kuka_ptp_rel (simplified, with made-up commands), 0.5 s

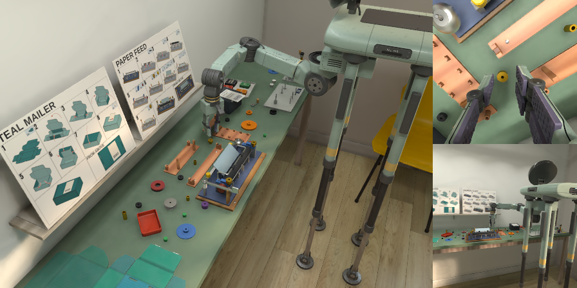R joints 12 99 -85 106 -80 92 -51, 592 322 874, 1 1 -100, 58 81 1, 32. Torso joints 619. Base. Camera -6 1540 1826, 34 -72 -61, -90 -43 0

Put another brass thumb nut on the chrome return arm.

PTP_REL {A1 2.22, A2 -2.95, A3 -2.94, A4 0.14, A5 -2.82, A6 -2.22, A7 -6.51}
